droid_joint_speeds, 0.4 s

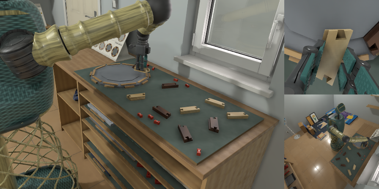R joints 111 16 60 93 -69 -67 -53, 756 60 90, -1 -1 -100, 86 51 -1, 33. Torso joints 612. Base. Camera -25 -1106 625, 50 73 -46, 84 -54 5

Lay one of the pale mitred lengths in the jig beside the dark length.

[-0.10, -0.40, 0.12, -0.35, 0.06, -0.07, -0.10, 0.79, -0.004, 0.000, 0.000, 0.000]
